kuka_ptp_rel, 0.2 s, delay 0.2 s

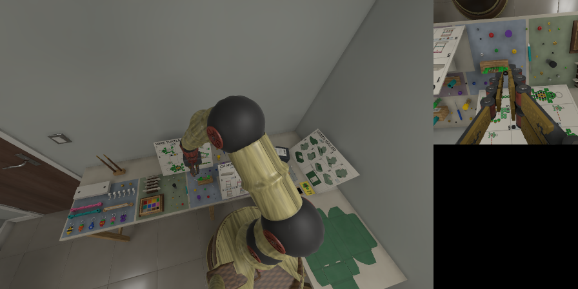R joints -19 4 40 103 0 33 27, 474 153 312, 0 0 -100, 15 99 0, 7. Torso joints 426. Base. Camera 50 170 1110, 58 -21 -79, -33 -94 0

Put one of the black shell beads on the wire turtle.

PTP_REL {A1 0.01, A2 -0.23, A3 0.03, A4 0.22, A5 0.01, A6 -0.09, A7 -0.02}
GRIP(6.3)
SET_base({forward 9.8, left 5.6, turn_left -0.01})
